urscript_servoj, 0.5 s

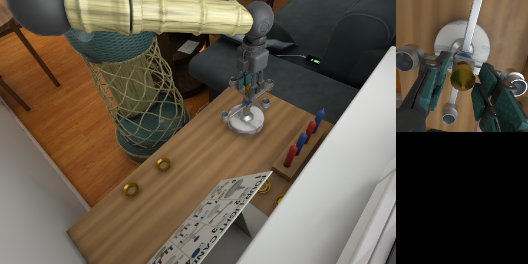R joints 109 10 67 89 110 72 -16, 740 150 196, 0 0 -100, 100 -3 0, 40. Torso joints 579. Base. Camera 1131 -318 752, -51 32 -80, 62 78 -9
servoj([1.9074, 0.1692, 1.1693, 1.5503, 1.9221, 1.2538, -0.2789])
rq_move(165)
set_torso([0.579])
set_base([0.000, 0.000, 0.0000])

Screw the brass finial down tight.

servoj([1.8376, 0.1941, 1.2612, 1.5502, 1.8394, 1.3280, -1.3046])
set_base([0.000, 0.000, -0.0001])
